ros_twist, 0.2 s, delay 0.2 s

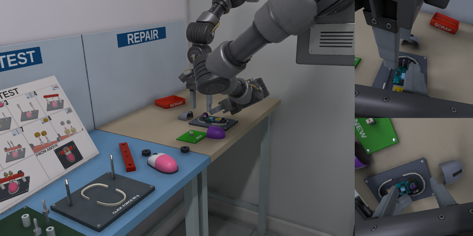R 517 -106 69, 0 0 -100, 97 -24 0, 64. L 480 -137 45, 86 -11 -51, -13 -99 0, 0. Base. Camera 5 1054 474, 45 -83 -33, -89 -46 -5

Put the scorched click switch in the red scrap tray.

right_twist: {linear: {x: -0.005, y: 0.001, z: -0.001}, angular: {x: 0.00, y: 0.00, z: 0.08}}
right_gripper: {position: 0.064}
left_twist: {linear: {x: 0.000, y: 0.000, z: -0.007}, angular: {x: 0.00, y: 0.00, z: 0.00}}
left_gripper: {position: 0.001}
cmd_vel: {linear: {x: 0.000, y: 0.000}, angular: {z: 0.00}}
